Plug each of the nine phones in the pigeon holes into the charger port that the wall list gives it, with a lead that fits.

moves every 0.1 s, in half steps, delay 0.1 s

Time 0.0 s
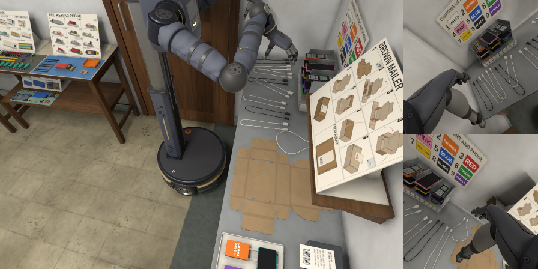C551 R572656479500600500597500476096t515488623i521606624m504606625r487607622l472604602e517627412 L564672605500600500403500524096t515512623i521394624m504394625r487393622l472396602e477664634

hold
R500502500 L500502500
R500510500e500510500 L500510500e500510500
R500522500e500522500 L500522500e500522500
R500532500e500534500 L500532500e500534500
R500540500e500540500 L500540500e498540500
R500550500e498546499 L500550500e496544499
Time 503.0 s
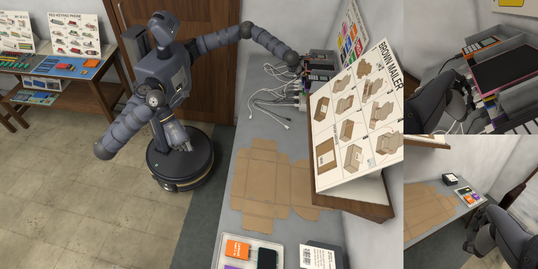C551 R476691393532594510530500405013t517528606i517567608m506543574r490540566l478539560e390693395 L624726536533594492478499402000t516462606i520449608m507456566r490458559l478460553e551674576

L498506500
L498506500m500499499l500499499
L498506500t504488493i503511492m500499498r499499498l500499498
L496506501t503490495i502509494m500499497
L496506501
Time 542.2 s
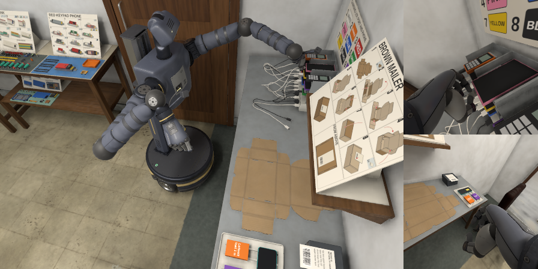C551 R476691393532594510530500405013t517528606i517567608m506543574r490540566l478539560e390693395 L626713536532595501471511405001t515464606i518441609m507455563r490457555l478458551e549667571

hold
hold
Lt507477484
hold
Lt505482489i504518488
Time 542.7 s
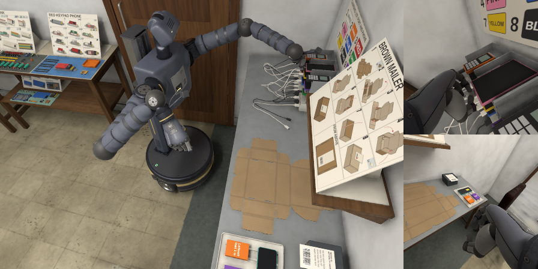C551 R476691393532594510530500405013t517528606i517567608m506543574r490540566l478539560e390693395 L626713536532595501471511405001t517464607i518442609m507455563r490457555l478458551e549668570

Lt500493497i501507497
L503504497t498501500i500499500
Lt498503500i500498500
L500504498t499504501i500496500
Lt500505500i500496500
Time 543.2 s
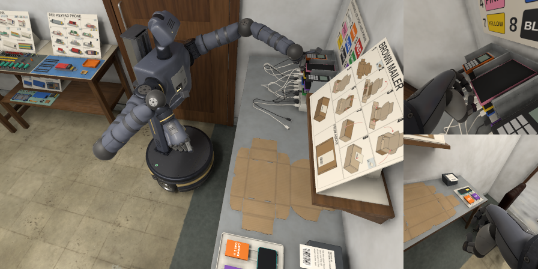C551 R476691393532594510530500405013t517528606i517567608m506543574r490540566l478539560e390693395 L627713535532595500470511405004t516466606i518440609m507455563r490457555l478458551e549668570

L497500503t500503500i500497500
L489500507494496499500m500501504r500501502l500501501
L480504509487492499500t501500500m500501506r500502506l501503503
L475504508485490499500i499500499m500500506r500502504l500502504
L477504506485490499500m500500506r500501506l501501506
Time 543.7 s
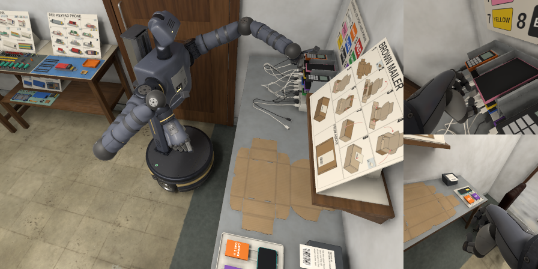C551 R476691393532594510530500405013t517528606i517567608m506543574r490540566l478539560e390693395 L624714536533594496474505404008t516469607i518436609m507456567r490459559l478460553e549667574

L484502502489494498500m500501505r500501505
Lm500501504l501500504
hold
Li500501500r500500502
L502500500t501502500i500499500
L504502499497502488500l500501501
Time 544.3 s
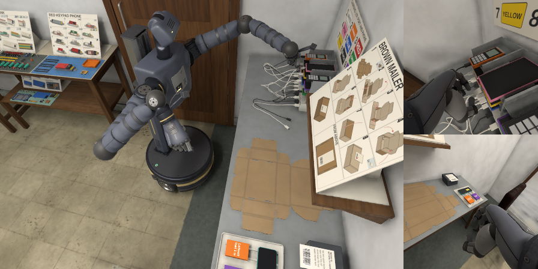C551 R476691393532594510530500405013t517528606i517567608m506543574r490540566l478539560e390693395 L621714537534594492477500403008t517469607i518436608m507457574r490460565l479460559e548667578

L506504501494504475500
L507506503493506471500
L506506501493506471500
L508506498493506469500
L508506498493504471500
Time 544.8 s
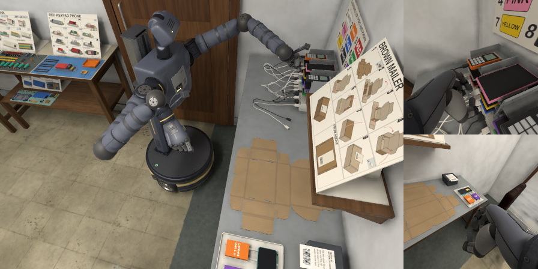C551 R476691393532594510530500405013t517528606i517567608m506543574r490540566l478539560e390693395 L623715536551585486474500404010t518471607i518435608m507457574r490460566l478461560e548668585

L506506501494502483500
L506508501
hold
hold
hold
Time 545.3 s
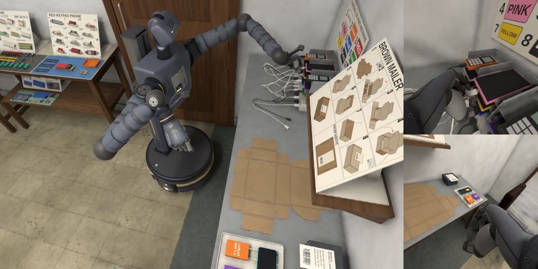C551 R476691393532594510530500405013t517528606i517567608m506543574r490540566l478539560e390693395 L625716536562576482472500404010t518471607i518435608m507457574r490460566l478461560e548669588

Lt500496500i501504500
Lt500495500i501505500
Li501505500
Li500505500
Lt500498500i500505500
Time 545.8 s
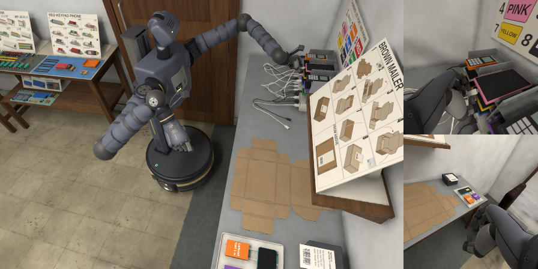C551 R476691393532594510530500405013t517528606i517567608m506543574r490540566l478539560e390693395 L625716536562577482472500404003t518467607i519440608m507457574r490460566l478461560e548669588

Lt500500498i500503498
Lt501492495i502509494m500500498r500500497l501499498
Lt502484490i503514489m500500497
Lt502483490i503515490m500500497r500500497l501499497
Lt502482490i503517490m500500497r500500497l501500497
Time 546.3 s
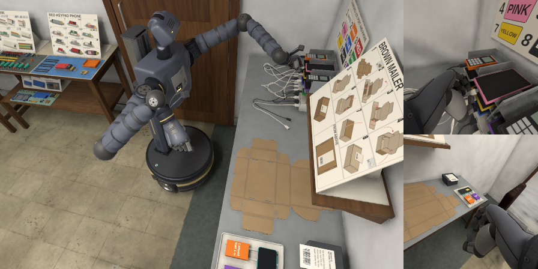C551 R476691393532594510530500405013t517528606i517567608m506543574r490540566l478539560e390693395 L625716536562577482472500404000t518465605i520443606m507457571r490460564l479460558e548669588

Lt502483491m500500497
Lm500500497r500500497l500500498
Lm500500497r500500497l500500498
hold
Lm500500497r500499497l500499498
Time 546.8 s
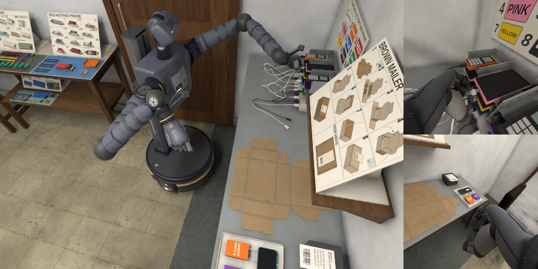C551 R476691393532594510530500405013t517528606i517567608m506543574r490540566l478539560e390693395 L625716536562577482472500404000t517464605i519443607m507457566r490460559l479460554e548669588

hold
hold
L498498500507496511500m500499498r500499499l500499498
L496496499512492524500
L495494497511490530500
L496494499511488530500i504518488r500499499
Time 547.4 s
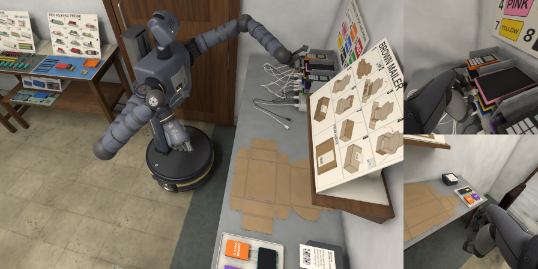C551 R476691393532594510530500405013t517528606i517567608m506543574r490540566l478539560e390693395 L624716536553584488475502403000t517464605i519443607m507456563r490459557l478459551e548668584

L498494500511488530500
L498494499511488530500
L500494498509488531500
L500494498509488531500
L501492498509486531500
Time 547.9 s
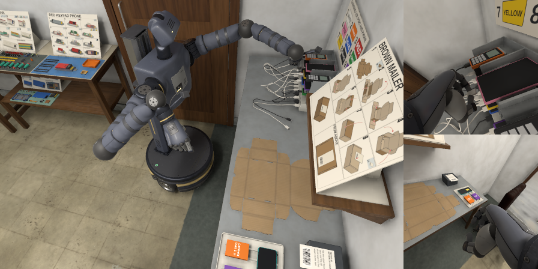C551 R476691393532594510530500405013t517528606i517567608m506543574r490540566l478539560e390693395 L623715537528596501485506401000t517464605i519444607m507456563r490458556l478459551e549669570

L501494498509488529500
L500496498504492518500
L500498500501496506500
hold
hold
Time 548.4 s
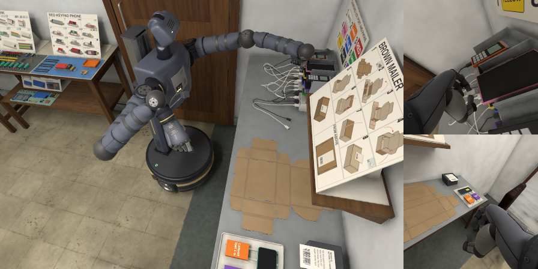C551 R476691393532594510530500405013t517528606i517567608m506543574r490540566l478539560e390693395 L622714536510599507492508401000t517464605i519444607m507456563r490458556l478459551e549674553

L500500500t504484491m500499500r499499500
hold
Lt504482490i505519487
L502498500t503480489i505520486
L504498499i505520485
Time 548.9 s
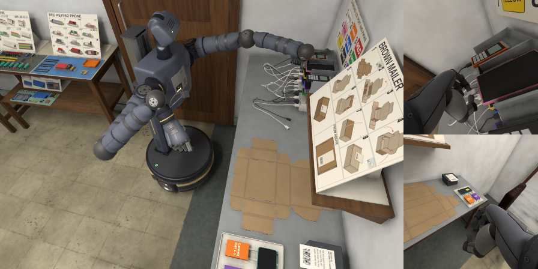C551 R476691393532594510530500405013t517528606i517567608m506543574r490540566l478539560e390693395 L622714536511599507492508401000t519464605i519444607m507455563r489457556l478459551e549674553

L504500499
L504500499
L506500499
hold
L506502499
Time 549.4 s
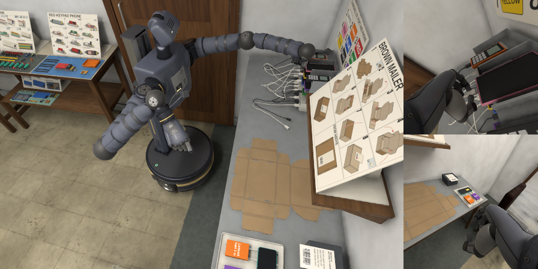C551 R476691393532594510530500405013t517528606i517567608m506543574r490540566l478539560e390693395 L623714536511599507492508401000t518464605i519444607m507455563r489457556l478459551e548675550

hold
hold
hold
L506502499
L508502498
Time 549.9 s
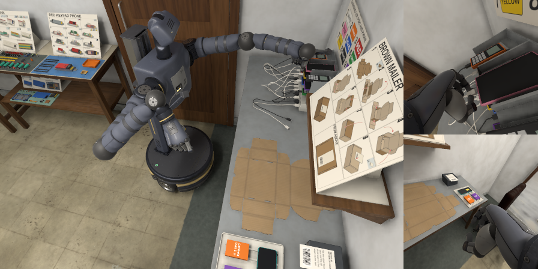C551 R476691393532594510530500405013t517528606i517567608m506543574r490540566l478539560e390693395 L624714536511599508492508401000t517464605i519444607m507455563r489457556l478459551e548675549

L507504496
L509504496
hold
L509504496500502500500
hold
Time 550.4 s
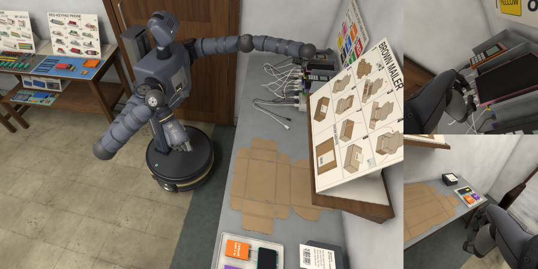C551 R476691393532594510530500405013t517528606i517567608m506543574r490540566l478539560e390693395 L624714536511599508492508401000t517464605i519443607m507455563r489457556l478459551e548677547

L509506496
hold
hold
hold
L503502497
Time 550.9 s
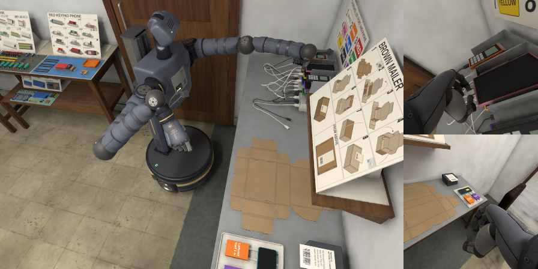C551 R476691393532594510530500405013t517528606i517567608m506543574r490540566l478539560e390693395 L625714536511599507492508401000t516464605i519443607m507455563r489457556l478459551e547678545

hold
L505502497
hold
L507504494
hold
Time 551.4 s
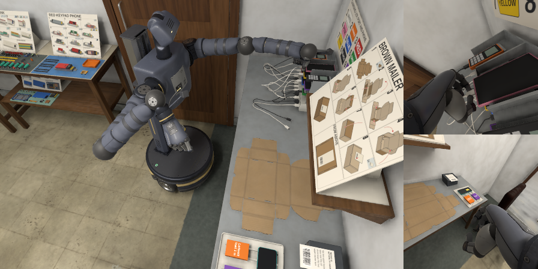C551 R476691393532594510530500405013t517528606i517567608m506543574r490540566l478539560e390693395 L625714536511599507492508401000t516464605i519443607m507455563r489457556l478459551e547678544

hold
hold
Lt505487493i504516489
Lt502496498i501505497
Lt500501500i500499500
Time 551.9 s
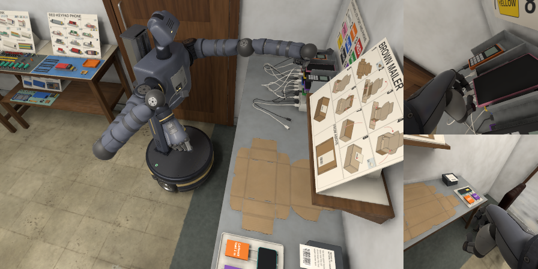C551 R476691393532594510530500405013t517528606i517567608m506543574r490540566l478539560e390693395 L625714536511599507492508401000t515464605i518443608m507455563r489457556l478459551e546680541

Lt500503501i500499500
Lt500504501i500499499
Lt500505501i500497499m500500501
R500500500 L498502500t501504500i499496499m500501505r500500503l500501501
Lt502503500i500496499m500501506r500500504l501502505
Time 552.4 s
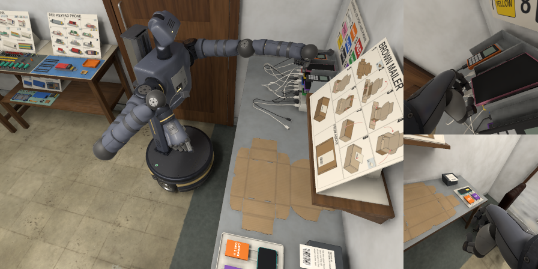C551 R476691393532594510530500405013t517528606i517567608m506543574r490540566l478539560e390693395 L626714535511599507491508401008t515468606i518437608m507455563r489457556l478459551e546680541

Lm500500506r501503507l500501504
L499498502t501501501i500499500m499500506r500502505l501501506
L497498503i500501501m499501505r500500503
L495498503r500500502l501501504
L495498503500500498500r500500502l500500502
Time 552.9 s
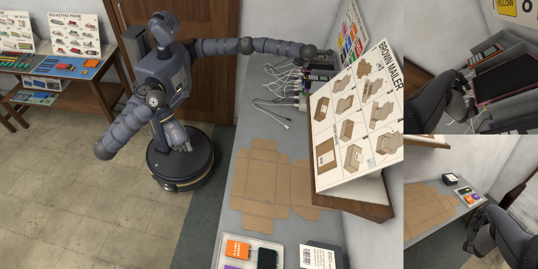C551 R476691393532594510530500405013t517528606i517567608m506543574r490540566l478539560e390693395 L626714535511599508491509401010t517470606i518435608m506456573r490459564l479461558e547678544

L496498501499502496500m500500501
Lr500501501
L498500499499502496500
L496500499499504496500
L496498501499504496500
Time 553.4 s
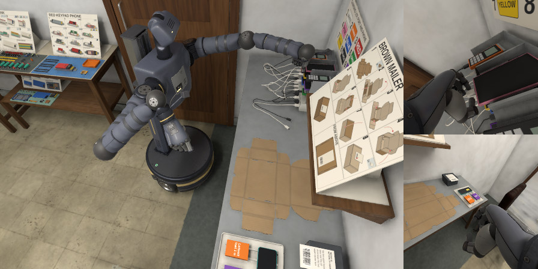C551 R476691393532594510530500405013t517528606i517567608m506543574r490540566l478539560e390693395 L625714535514599507490508401010t517471607i518435608m506457574r490460566l478461559e548675551

L499498502499502496500
L498500500499502496500
L498500500499502496500
L498500500499502496500
L499498502499502496500
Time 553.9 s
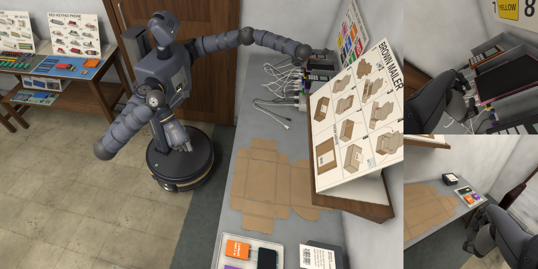C551 R476691393532594510530500405013t517528606i517567608m506543574r490540566l478539560e390693395 L624714536518598506488508401010t517471607i518435608m506457574r490460566l478461559e549672557

L498498500499502496500
L496496501499504494500
L490484502496508491500
L484470504492512485500
L476458502488516482500e485456575
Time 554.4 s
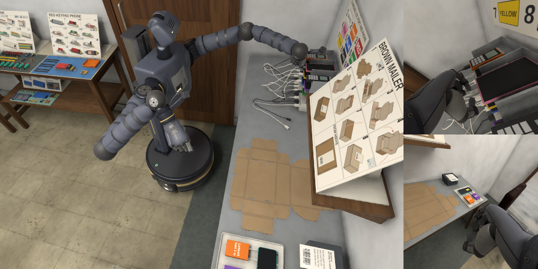C551 R476691393532594511530500405013t517528606i517567608m506543574r490540566l478539560e390693395 L623711536525597503483507402010t517471607i518435608m506457574r490460566l478461559e549669564

L469456491485520481500
L463470457487526487500
L462490425493532496500
L462508408498532500500
L465522405500530502500
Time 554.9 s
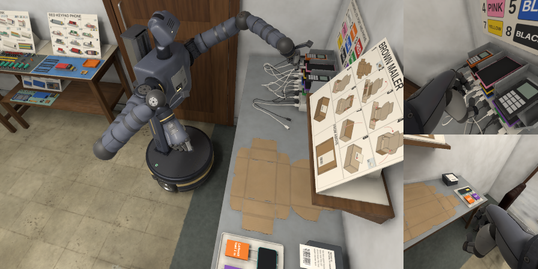C551 R476691393532594510530500405013t517528606i517567608m506543574r490540566l478539560e390693395 L614704524534593486461500408010t517471607i518435608m506457574r490460566l478461559e546661577

L466536409500528502500
L467546413500528502500
L470558419500526502500
L471566423500526502500
L472568426500524502500
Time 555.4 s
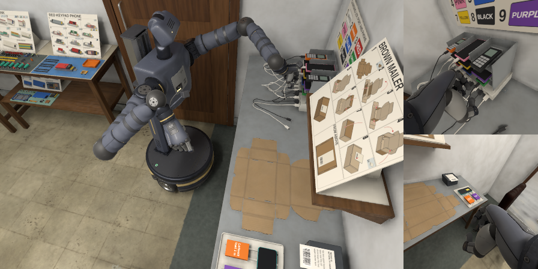C551 R476691393532594510530500405013t517528606i517567608m506543574r490540566l478539560e390693395 L605717500528594479439501421010t517471607i518435608m506457574r490460566l478461559e547664566

L472568426500524502500
L472570426502524501500
L473570428502524501500
L473572430500522500500
L477572438500520500500
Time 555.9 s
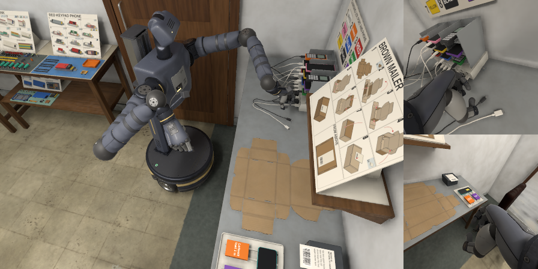C551 R476691393532594510530500405013t517528606i517567608m506543574r490540566l478539560e390693395 L597735480521594475423501436010t517471607i518435608m506457574r490460566l478461559e549673554

L482564451500516500500e495528462
L488548468500510500500
L492524485
R498498500 L498508499498502500500
L500500502
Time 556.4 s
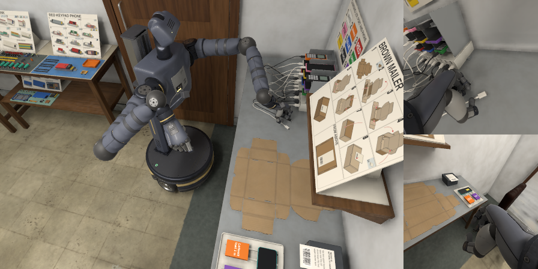C551 R476691393532594510530500405013t517528606i517567608m506543574r490540566l478539560e390693395 L594748471519595473417501444010t517471607i518435608m506457574r490460566l478461559e548680545

hold
hold
L501504498500498500500
L509520488500490500500
L515540478500482502500
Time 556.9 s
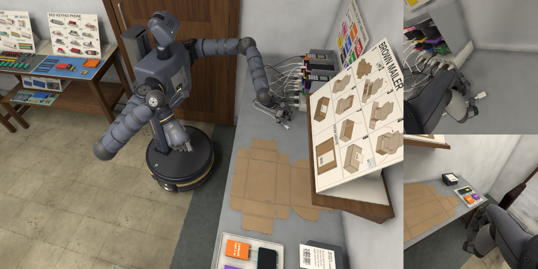C551 R476691393532594510530500405013t517528606i517567608m506543574r490540566l478539560e390693395 L594749470519594473418500443010t517471607i518435608m506457574r490460566l478461559e548680545

L513548478500486502500
L507544488500492500500
L503524497
L499510502
hold
